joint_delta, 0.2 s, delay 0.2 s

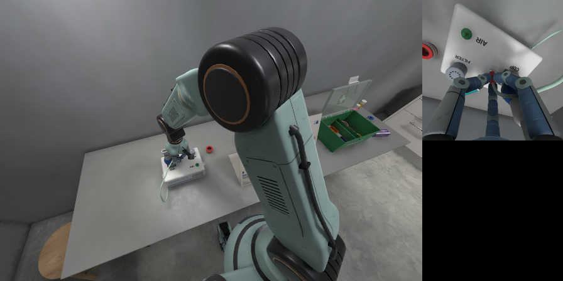R joints -33 28 108 1 36 -64, 382 281 128, -1 9 -100, -10 99 9, 7, tips 0 -10 146, 10 4 144, -11 7 146. Torso joints 290. Base. Camera 38 193 731, 56 -11 -82, -20 -98 0

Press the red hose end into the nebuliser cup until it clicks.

R500498499500501500493t500509497i491495497m512493495 B500500500
